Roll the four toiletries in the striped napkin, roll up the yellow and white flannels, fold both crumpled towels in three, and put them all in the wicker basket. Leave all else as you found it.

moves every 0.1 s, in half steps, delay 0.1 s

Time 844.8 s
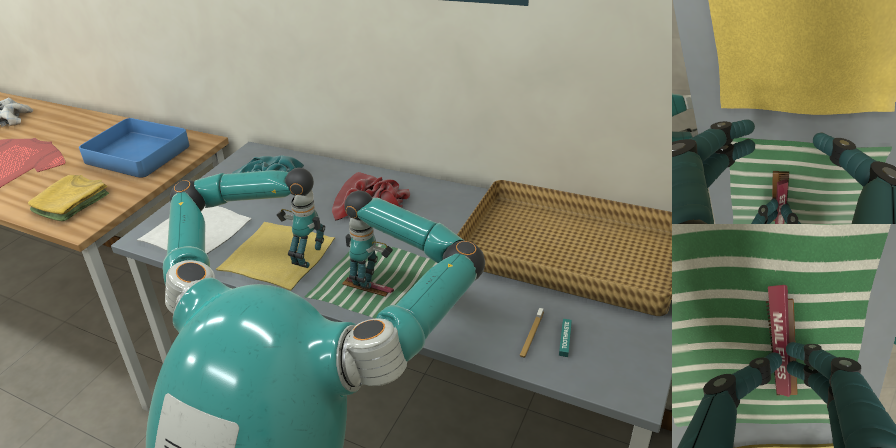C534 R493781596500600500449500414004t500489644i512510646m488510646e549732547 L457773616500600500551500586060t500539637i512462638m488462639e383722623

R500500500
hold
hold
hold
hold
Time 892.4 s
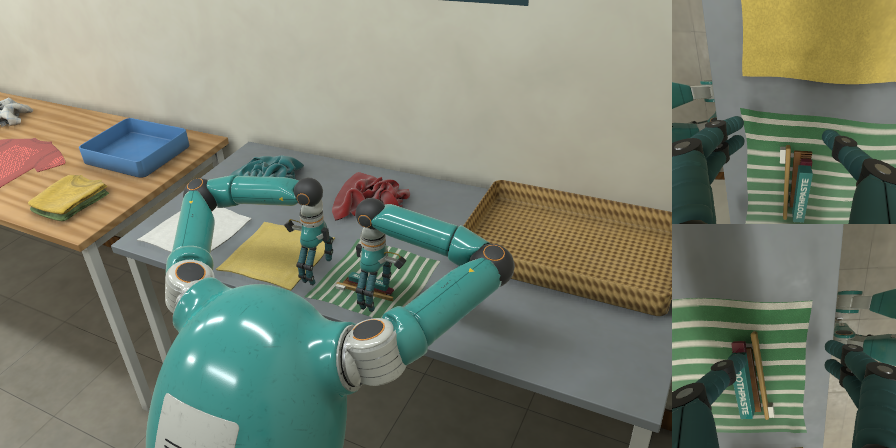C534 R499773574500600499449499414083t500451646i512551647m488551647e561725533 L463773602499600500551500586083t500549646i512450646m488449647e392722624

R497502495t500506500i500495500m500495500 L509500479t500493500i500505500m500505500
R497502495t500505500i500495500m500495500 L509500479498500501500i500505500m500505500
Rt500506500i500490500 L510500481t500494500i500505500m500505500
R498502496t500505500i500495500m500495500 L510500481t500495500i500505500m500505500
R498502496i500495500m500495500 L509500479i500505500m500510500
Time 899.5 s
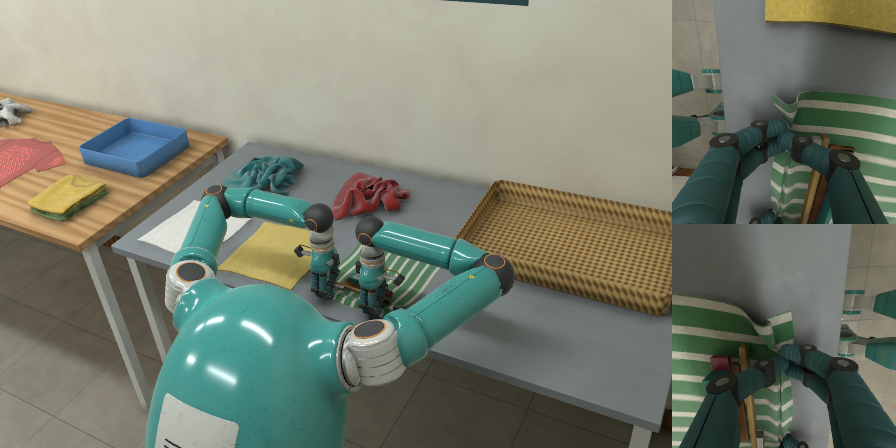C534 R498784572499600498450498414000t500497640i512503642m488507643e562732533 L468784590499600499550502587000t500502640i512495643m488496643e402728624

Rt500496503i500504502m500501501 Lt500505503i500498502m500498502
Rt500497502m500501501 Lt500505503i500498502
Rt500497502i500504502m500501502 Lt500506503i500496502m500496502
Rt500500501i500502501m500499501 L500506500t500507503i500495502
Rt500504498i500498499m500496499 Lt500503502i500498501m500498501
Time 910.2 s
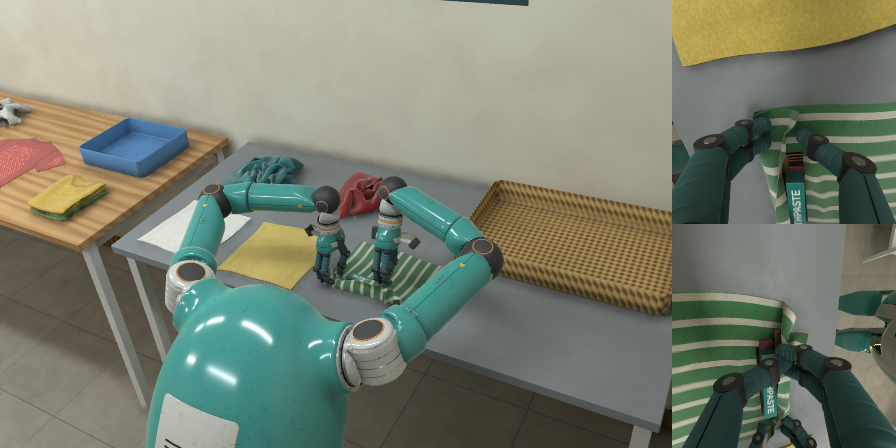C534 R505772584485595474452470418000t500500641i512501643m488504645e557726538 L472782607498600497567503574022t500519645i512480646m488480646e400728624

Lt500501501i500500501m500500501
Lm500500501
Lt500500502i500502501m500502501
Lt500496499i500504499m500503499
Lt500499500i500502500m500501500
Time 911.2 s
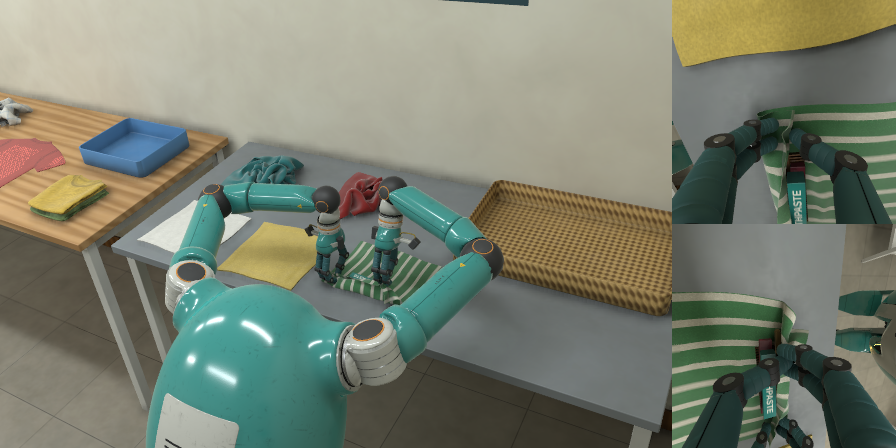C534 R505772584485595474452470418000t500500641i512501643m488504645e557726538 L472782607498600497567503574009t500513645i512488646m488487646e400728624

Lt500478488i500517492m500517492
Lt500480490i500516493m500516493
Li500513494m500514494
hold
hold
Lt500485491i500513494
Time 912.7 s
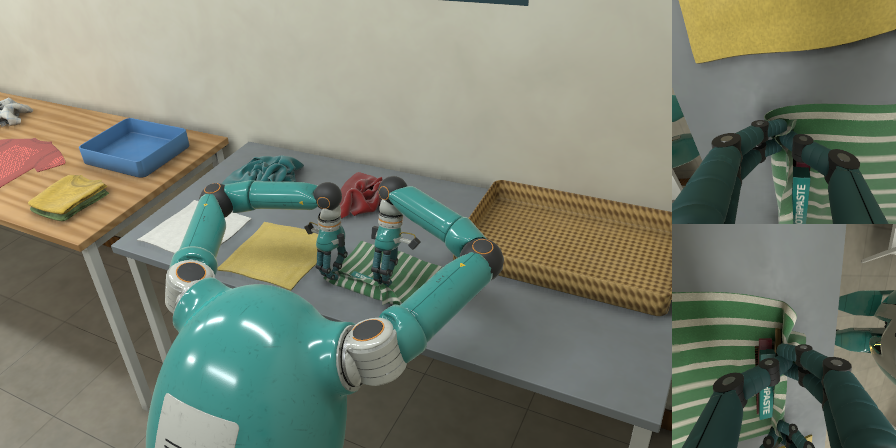C534 R505772584485595474452470418000t500500641i512501643m488504645e557726538 L472780606495600493563509577000t500504642i512495644m488493644e401727624

L499480494490490507500
L499480494490490507500
L500480496489490508500i500513494
L504478498485488510500
L504480500483488511500
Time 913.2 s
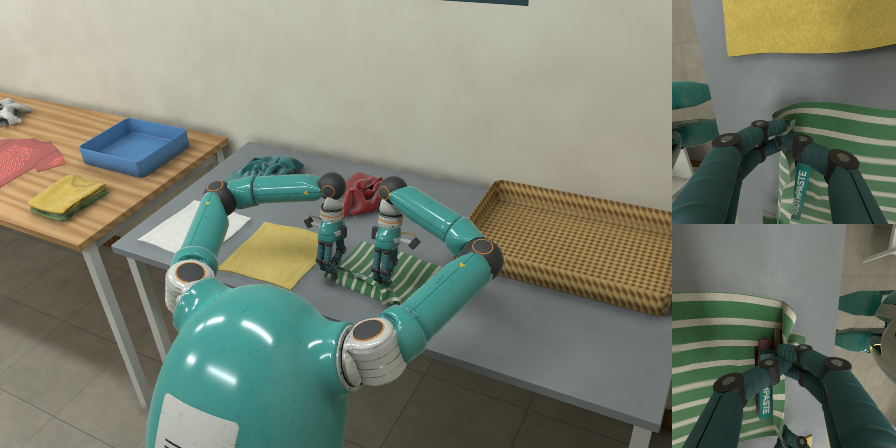C534 R505772584485595474452470418000t500500641i512501643m488504645e557726538 L472774604489598481554522581000t500504642i512495644m488492644e405725624

L503484501487490509500
L500488500490492507500
L500494500494496506500
hold
hold
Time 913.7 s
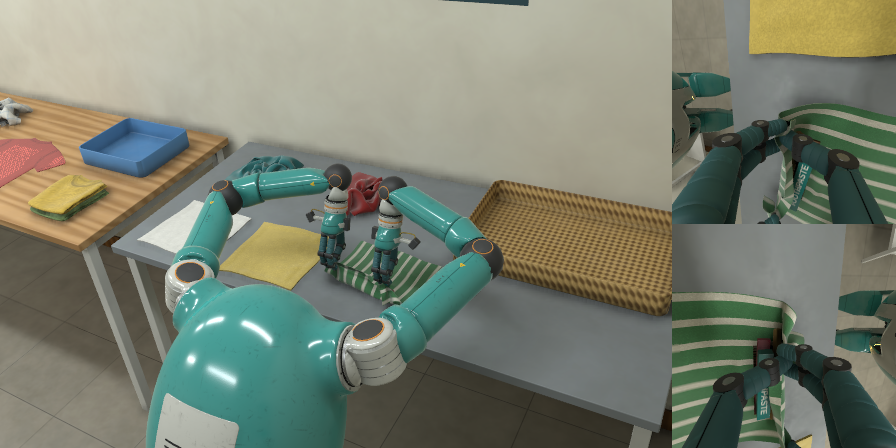C534 R505772584485595474452470418000t500500641i512501643m488504645e557726538 L472771604484595473548532582000t500504642i512495644m488492645e407725623

L500500500
hold
R502500504498500501500 L502500504
R503500505496500502500 L504500507498500501500
R505502509495500503500 L506502511495500503500e508494498
R507504512494500506500e492496507 L507502512493500504500e511490499
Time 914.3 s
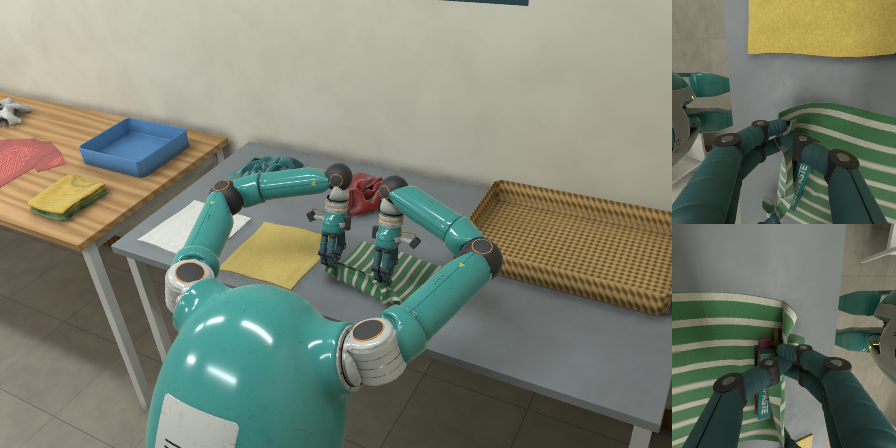C534 R506772585484595472452468418000t500500641i512501643m488504645e556726539 L473771605483595472548533582000t500504642i512495644m488492645e408725623

R507504512492500507500e490490507 L508502511493500504500e515492499
R507502512491500505500e490492510 L507504512493500504500e516492496
R507502512493500504500e490498510 L508502514493500504500e516490496
R507502512494500506500 L508502514495500503500e512492496
R507504512493500504500t500514492 L507504512495500503500e514496497
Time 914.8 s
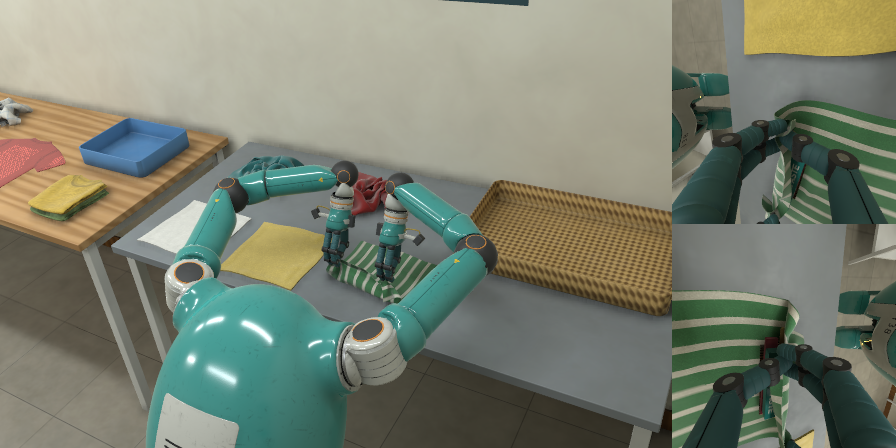C534 R508773588480592466454460421000t500500641i512501643m488504645e554725542 L475772608480592466546540579000t500504642i512495644m488492645e412722622

R506504511495500503500 L507504512495500503500e516492496
R505504509496500502500 L508506514495500503500
R505504509496500502500e492496507 L508504514496500502500
R505508509495500503500m500484492e490494510 L507508512495500503500
R506504511495500503500t500514491e489492508 L507506512495500503500e516496496
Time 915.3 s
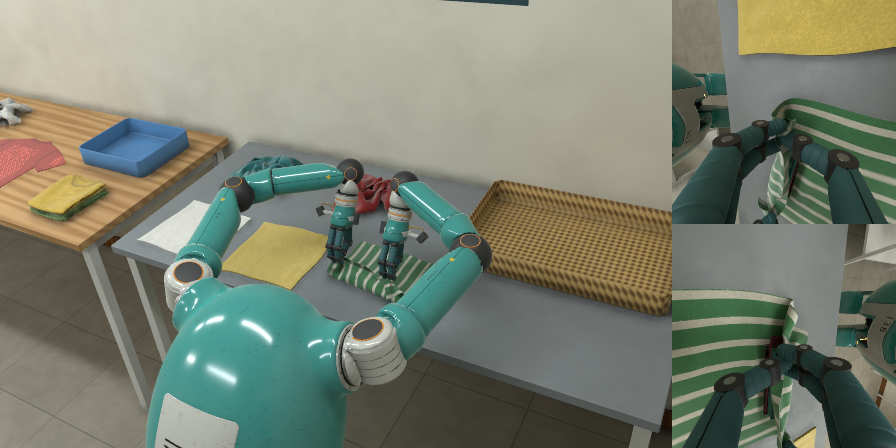C534 R509774591477589461455455423000t500501641i512501643m488504645e551725544 L477773612478589461545545577000t500504642i512495644m488492645e416723621

R506502511495500503500i500488494e489498508 L507504512495500503500e519490494
R505502509495500503500e490502510 L508504511496500502500e520494491
R504504507 L506506511497500504500
R503504505498500501500 L504504507
R502502504
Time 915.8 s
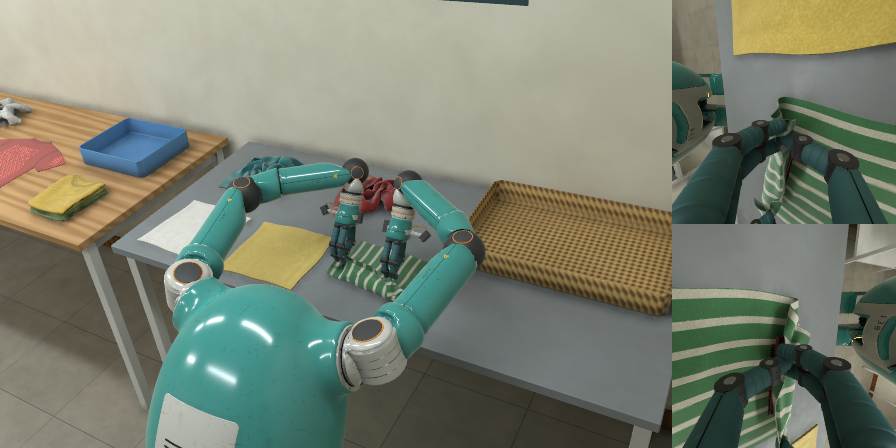C534 R510775593475587457456451425000t500501641i512501643m488504645e548725546 L478774615475587458544549575000t500504642i512495644m488492645e421722620

hold
hold
R501502502 L502502504
R502502504 L503502505
R503506505 L504506507498500501500
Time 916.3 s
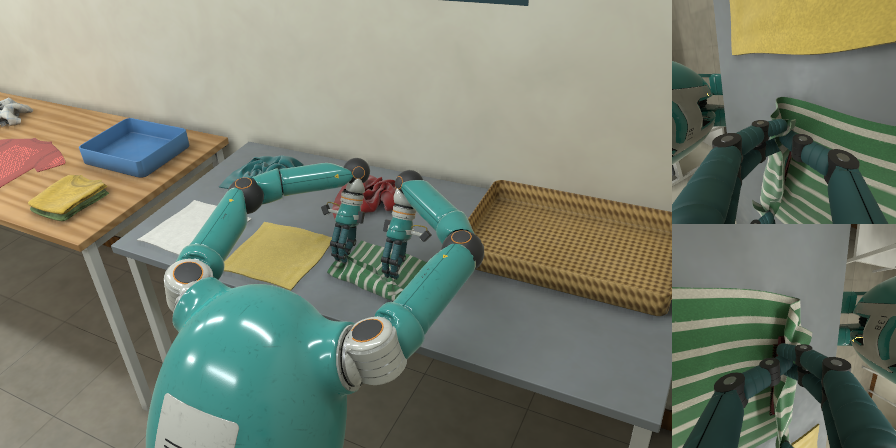C534 R511775594475587457456450425000t500501641i512501643m488504645e548725547 L479775615475587458544549575000t500504642i512495644m488492645e421722619

R504506507498500501500 L504508507
R505508509 L505508509
R507508508 L505508509
R507508508 L504508507
R505508509 L504510507
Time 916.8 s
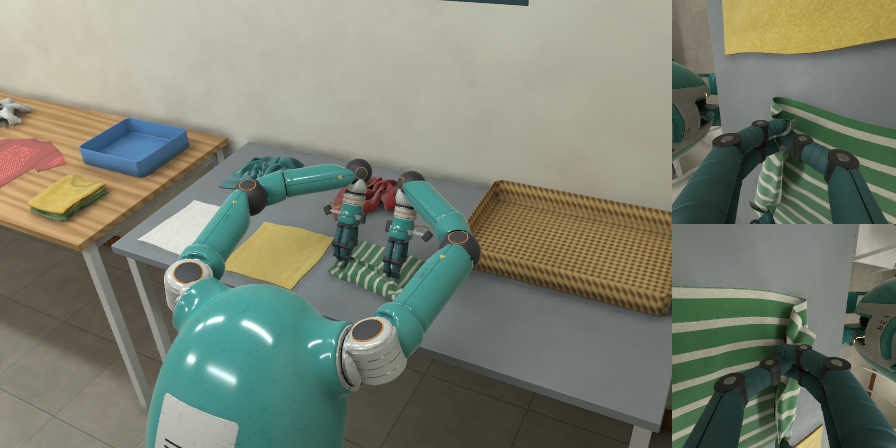C534 R512777596475586456456450425000t500501641i512501643m488504645e546727548 L480777617475587457544550575000t500504642i512495644m488492645e424724619

R505508509 L502510508497498499500
R504508507 L504510507
R504510507 L504508507500500500500
R504510507 L503508505
R504510507 L503510505
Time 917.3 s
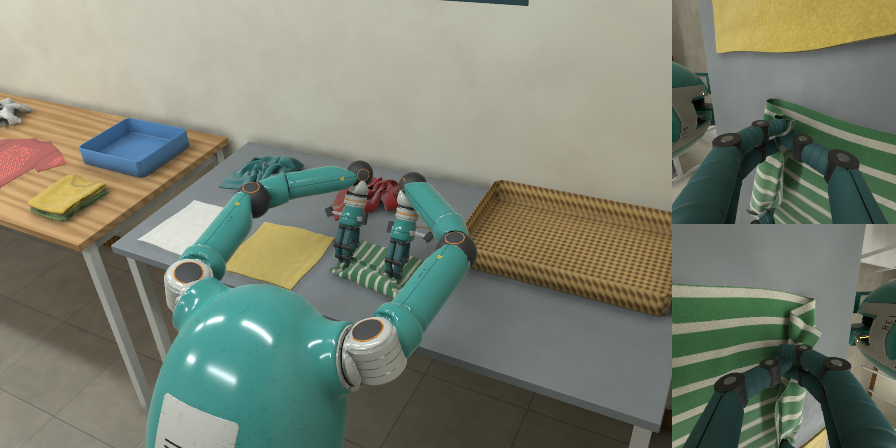C534 R513780598475586456456449426000t500501641i512501643m488504645e545728550 L481779619475586456543550575000t500504642i512495644m488492645e425725618

R504510507 L503510505
R503508505 L503508505
R502504504 L502506504
R501502502
hold
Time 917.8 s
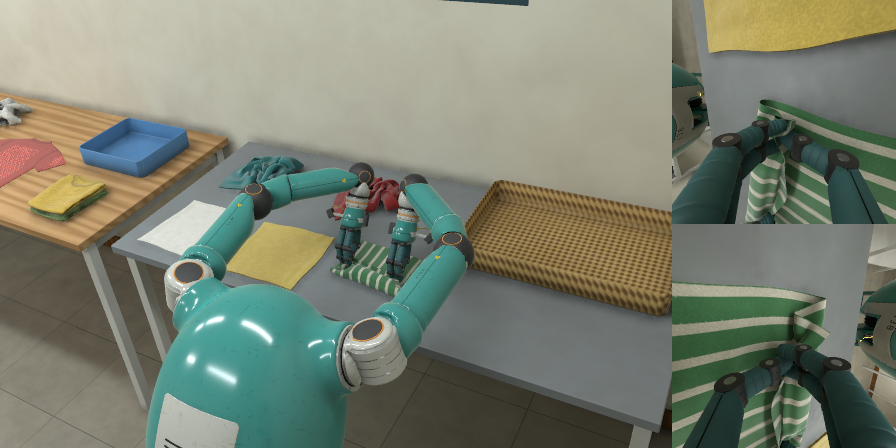C534 R514781599475586456456450425000t500501641i512501643m488504645e544729551 L481781620475586456543550575000t500504642i512495644m488492645e426727618

hold
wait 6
Rt500513492i500489494m500486492 L501500502t500486492i500512494m500514494
R501500502503500501500t500504497i500497498m500493496 L503500501502500499500t500488494i500510495m500512495
R502500504t500491503i500507502m500504500 L504498503t500493497i500506498m500508497
R502500504504500498500t500487504i500510503m500508501 L502498504504500498500t500503501i500497501m500499500
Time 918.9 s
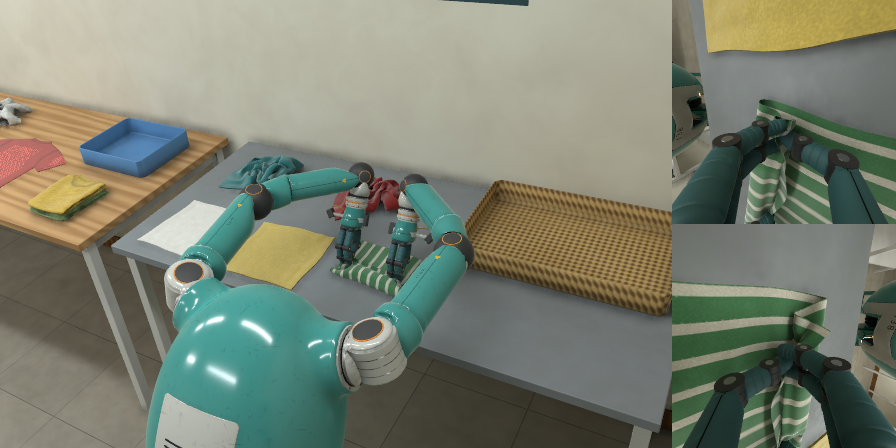C534 R514781599475587457457450425000t500500641i512502644m488504645e544729550 L482781620475587457543550575000t500504642i512495644m488492645e427726618

R502500504t500481505i500513503m500513502 L502498504t500511503i500490502m500493501
R503498505504500498500t500489503i500508502m500508501 L504496503504500498500t500512503i500490502m500493501
R502494504505500497500t500491501i500509501m500508501 L505492502505502497500t500514503i500488502m500490502
R501490502511500494500t500497500i500505500m500504500 L503490501509502495500t500507501i500494501m500495501
R499484503514500492500t500494500i500508500m500507500 L501484497514500492500t500507500i500493500m500493500
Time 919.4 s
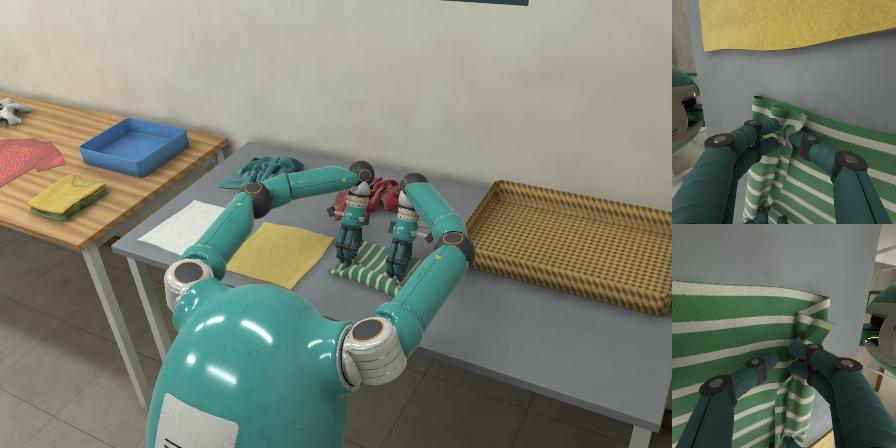C534 R514781600477589461455454423015t500483645i512515647m488515647e545728549 L483780621477589461545546577016t500517645i512484647m488484646e426724618

R498480501518500490500t500497500i500504500m500504500 L503480496517500489500t500503500i500496500m500496500
R498476501518500488500t500494500i500507500m500507500e519468481 L503476496518500488500t500506500i500494500m500493500
R498476501518500488500t500496500i500504500m500504500 L503476496519500490500t500504500m500496500
R496476500519500490500t500493500i500507500m500506500 L502476495519500490500t500506500i500494500m500494500
R496480497519500490500t500496500i500504500 L502480492519500490500t500503500i500496500
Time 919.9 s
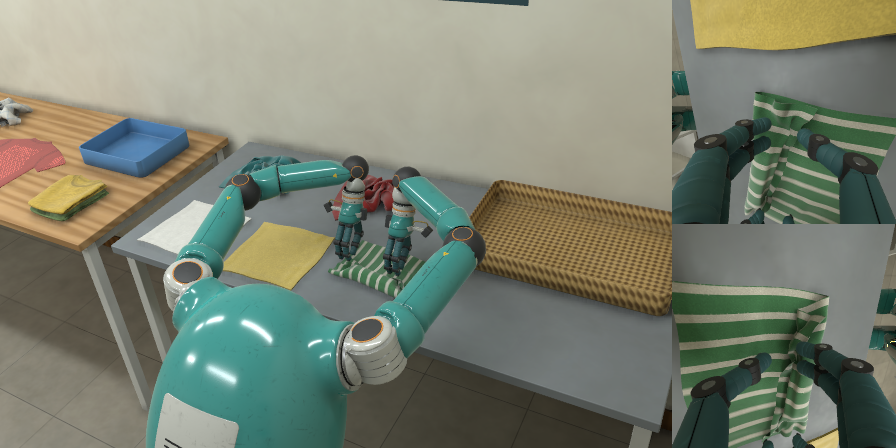C534 R514775601486596476452472417030t500476645i512523647m488523647e550721544 L484775620486596476549528583031t500525645i512477647m488477646e417718620

R495480496519502490500t500494500i500506500m500506500 L501480490518500488500t500506500i500494500m500494500
R492484493519502490500m500504500 L501484488518500488500t500504500i500496500
R490488490519500490500t500494500i500506500m500506500 L499486485519498490500t500506500i500494500m500494500
R489488488519500490500t500497500i500504500m500504500 L499488482519500490500t500503500i500496500m500496500
R488490486519500490500t500494500i500506500m500507500 L498490480518500488500t500506500i500494500m500494500
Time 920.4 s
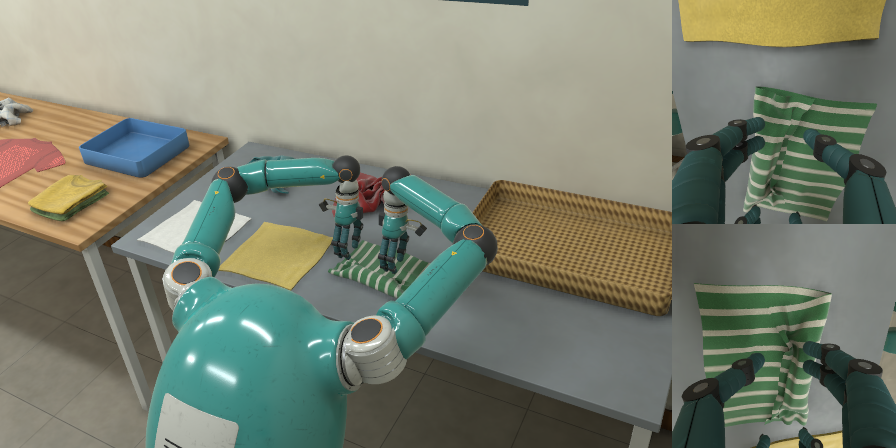C534 R513771600496600494450493414045t500468645i512530647m488530647e555716538 L484770618496600494550507586045t500532645i512470647m488470646e410712620

R488492486518500488500t500496500i500504500m500504500e510478481 L498492480518500488500t500504500i500496500m500496500
R488492486518500488500t500493500i500507500m500507500 L497490481519500490500t500507500i500493500m500493500e482478496
R488490486519500490500t500496500i500504500m500503500 L497490481519500490500t500503500i500496500m500496500
R488492486519500490500t500494500i500507500m500507500 L498490480519500490500t500506500i500493500m500493500
R488494486518500490500i500504500m500504500 L498494480519500490500t500504500i500496500m500496500
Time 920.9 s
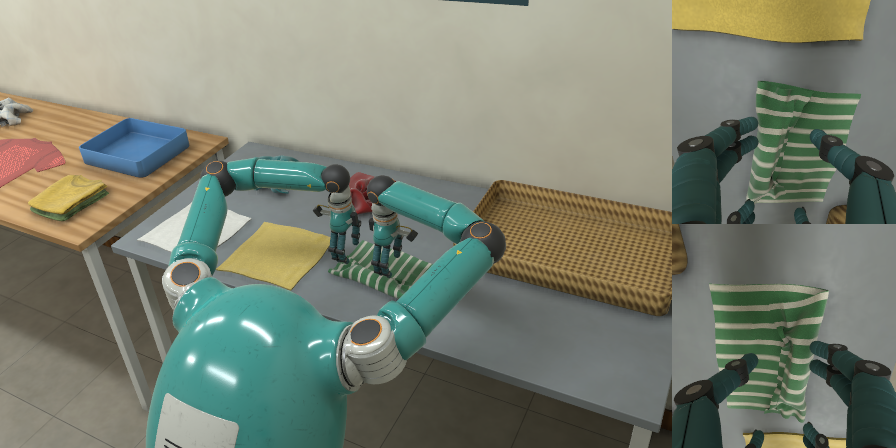C534 R510768597507599513450515414059t500461645i512537647m488537647e558711534 L483768613507599512550486585059t500538645i512463647m488463646e405707620

R490494490514500492500t500495500i500505500m500505500 L499494485515500490500t500505500i500495500m500495500
R493494492511500494500m500503500 L499496489510500493500
L500498496505500497500
R499500498502500499500
L500500500t500501500
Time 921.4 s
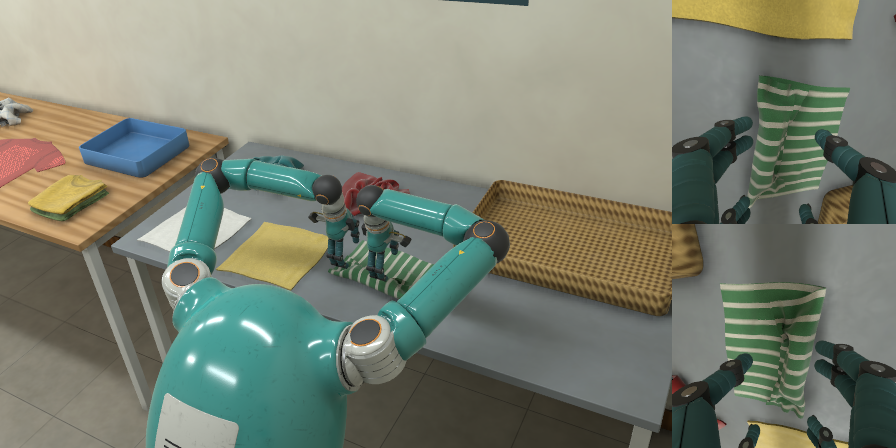C534 R508767595512597523452526416069t500456645i512542647m488542647e558710532 L483766610513597522549474583069t500543645i512458647m488458646e404706619

hold
Rt500501500 Lt500499500i500501500m500501500
R499506498501504497500 L503504496502502499500t500499500
R497512495501508497500 L505512493502506499500i500500499
R496518493503510496500t500505500i500496500m500496500 L508518489504510498500t500495500i500503500m500504500
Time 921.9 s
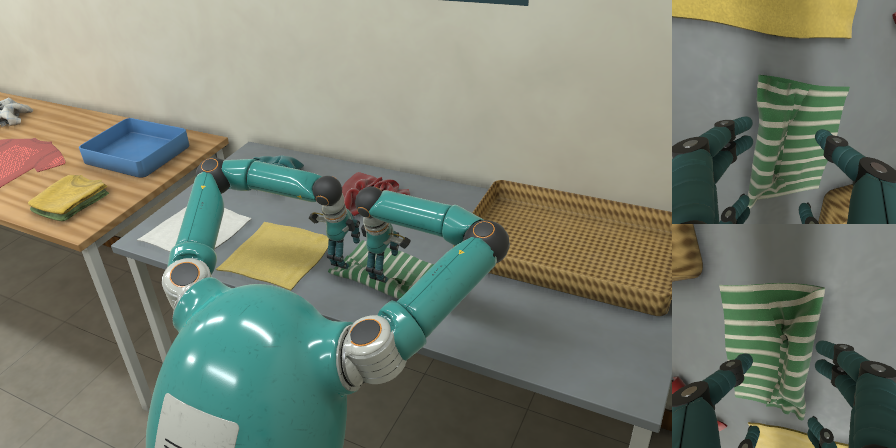C534 R507768594514596523449527419068t500457645i512542647m488542647e558710533 L484768609515596523551473582068t500543645i512458647m488458646e404706619

R497522490504512498500t500503500i500497500m500497500 L509522488504512498500t500497500m500503500
R496524488504512498500t500506500i500496500m500496500 L509524488505512497500t500493500i500506500m500506500
R497524490503512496500t500513498i500490499m500490499 L508524489505512497500t500499500i500502500m500501500
R497524495503508496500t500499500i500499500m500499500 L505522493t500501500
R499520498t500497500 L503520496t500502500m500499500
